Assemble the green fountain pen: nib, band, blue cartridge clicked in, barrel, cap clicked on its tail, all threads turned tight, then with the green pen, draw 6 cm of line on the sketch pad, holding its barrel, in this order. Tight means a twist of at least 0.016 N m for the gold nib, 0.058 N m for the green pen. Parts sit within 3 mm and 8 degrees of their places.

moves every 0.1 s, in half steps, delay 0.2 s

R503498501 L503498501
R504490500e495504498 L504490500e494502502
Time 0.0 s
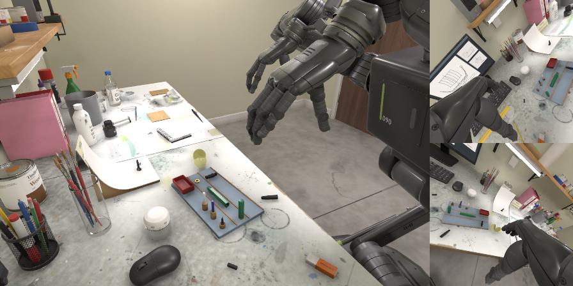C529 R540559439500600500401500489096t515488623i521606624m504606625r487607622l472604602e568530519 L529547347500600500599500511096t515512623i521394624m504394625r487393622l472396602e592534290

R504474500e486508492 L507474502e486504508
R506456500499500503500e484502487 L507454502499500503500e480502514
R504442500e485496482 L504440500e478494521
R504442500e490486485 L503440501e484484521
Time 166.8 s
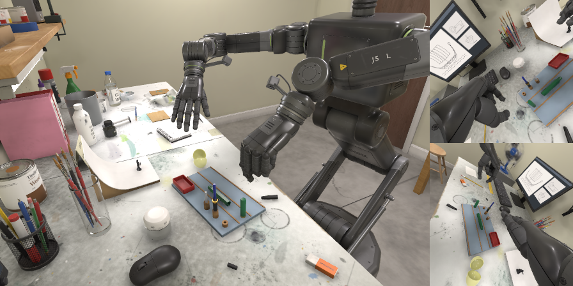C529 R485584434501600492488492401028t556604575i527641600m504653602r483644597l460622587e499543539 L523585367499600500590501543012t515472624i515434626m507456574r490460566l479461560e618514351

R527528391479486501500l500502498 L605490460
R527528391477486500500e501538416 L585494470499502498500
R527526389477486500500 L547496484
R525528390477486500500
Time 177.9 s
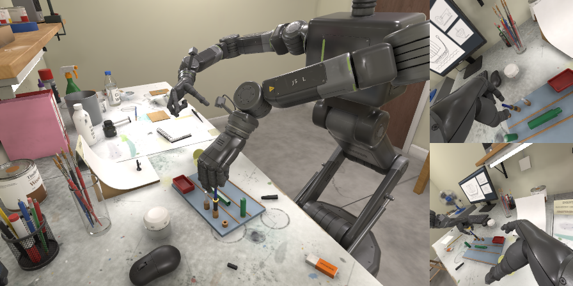C529 R478580460552550430420500440096t515488623i524606624m506607625r490540566l479539559e518549571 L497600378500600500581500559010t515471624i515436626m507456575r490460566l479461560e587524366

hold
hold
Lt500496500i500504500
Lt500495500i500506500
hold
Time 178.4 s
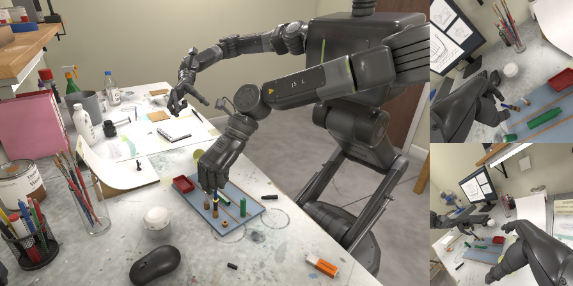C529 R478580460552550430420500440096t515488623i524606624m506607625r490540566l479539559e518549571 L497601378500600500581500559010t515471624i515436626m507456575r490460566l479461560e587525366

Lt500496500i501506500
Lt500496500i501506500
Lt500496500i501506500
Lt500496500i501506499
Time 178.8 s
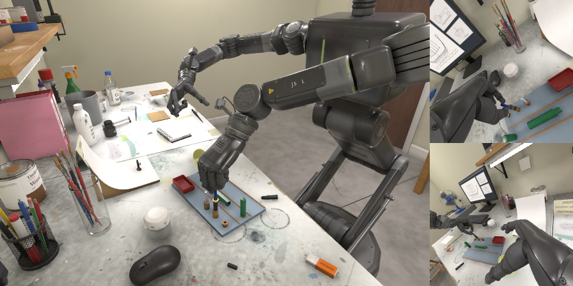C529 R478580460552550430420500440096t515488623i524606624m506607625r490540566l479539559e518549571 L497601378500600500581500559001t515465624i516443626m507456575r490460566l479461560e587525366

Lt500497499m500500499r500500499
Lt501493497i501508497m500500497r500500497l500500498
Lt501492497i501507497l500500497
Lt501490497i501508497m500500497r500500497
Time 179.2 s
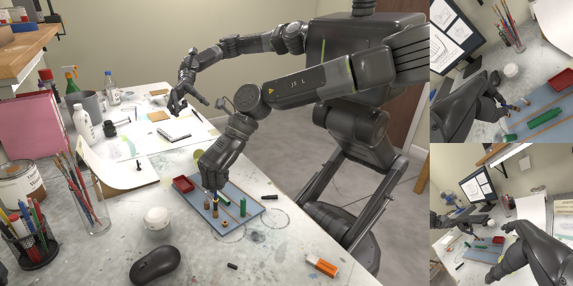C529 R478580460552550430420500440096t515488623i524606624m506607625r490540566l479539559e518549571 L497601378500600500581500559000t515464625i516446626m507456574r490460566l479461560e587525366

Lm500500497r500500497l501500497
Lt501491498m500500497r500500497
hold
Lt500493498m500500497r500500497l500500498
